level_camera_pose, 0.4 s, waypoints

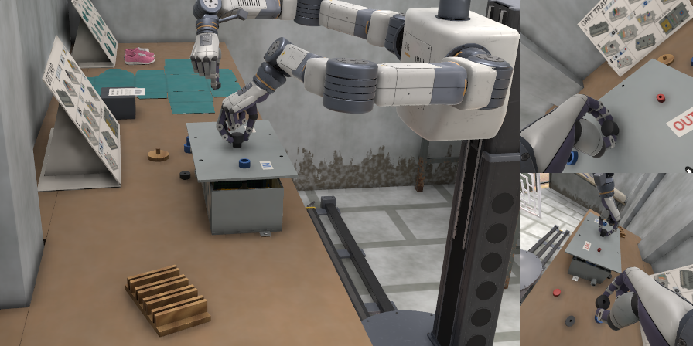R -111 553 1877, 12 99 -1, -9 0 -100, 11, tips 15 28 125, 15 64 126, 7 45 63, -10 42 56, -22 42 51. L -38 587 1553, 0 100 0, 99 0 14, 23, tips 15 -29 124, 24 -67 125, 5 -66 125, -10 -43 56, -22 -41 51. Base. Camera 752, 1 40 92, 100 -3 0
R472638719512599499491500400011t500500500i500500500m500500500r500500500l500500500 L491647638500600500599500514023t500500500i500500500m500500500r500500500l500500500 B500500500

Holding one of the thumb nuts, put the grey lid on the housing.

R472638719512599499491500400000t501516496i502485496r500499500 L491649638499600501599501514008t504466486i497518494m500516492l501501501
